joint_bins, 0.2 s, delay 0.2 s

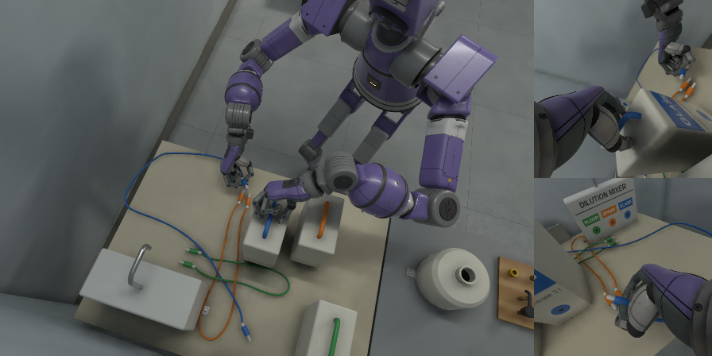R joints 54 35 -33 106 45 -65 73, 536 -83 823, -5 70 -71, 92 -25 -31, 2, tips 17 34 106, 19 59 108, 6 45 63, -10 43 56. L joints 89 37 -50 110 47 -69 -14, 602 78 997, 53 16 -83, -45 89 -12, 33, tips 14 -23 124, 24 -72 126, 6 -70 125, -10 -40 66. Torso joints 392. Base. Camera 839 228 1840, -33 -25 -91, -69 72 5

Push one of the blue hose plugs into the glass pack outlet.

126 118 128 135 120 109 159 0 128 128 128 128 128 128 128 128 128 128 128 128 128 128 128 128 128 128 128 100 128 127 128 128 129 128 128 128 128 128 128 128 128 128 128 128
